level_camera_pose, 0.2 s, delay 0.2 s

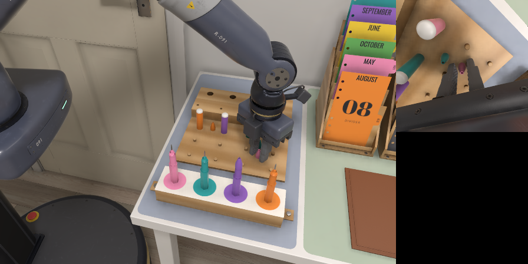R 129 524 486, 0 100 0, 63 0 -77, 19. Base. Camera 537, -1 69 73, 100 2 0
R532631371500600500563500423019 B500500500

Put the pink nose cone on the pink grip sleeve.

R532629371500600500563500423009
